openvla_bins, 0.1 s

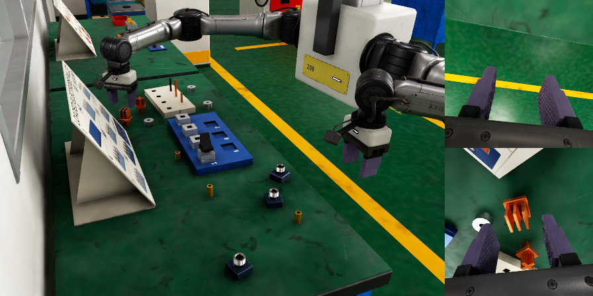R -327 -154 1326, 0 86 50, -96 -14 23, 54. L 303 35 893, 0 86 50, -35 -47 81, 52. Base. Camera 630, 0 -86 -51

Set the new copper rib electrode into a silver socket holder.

128 132 130 128 126 127 148 128 128 128 128 128 128 141 128 128 128
